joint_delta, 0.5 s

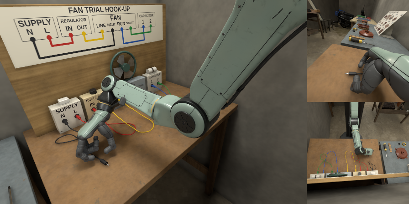R joints -16 17 77 43 -102 -60, 446 263 18, -41 0 -91, -1 100 0, 18, tips 23 30 128, 23 82 130, 8 53 90, -13 48 79. Torso joints 694. Base. Camera -18 317 465, 75 -46 -48, -54 -84 -4

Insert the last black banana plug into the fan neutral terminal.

R495477497497525488501t500500500i500501500m500500500r500500500 B500500500
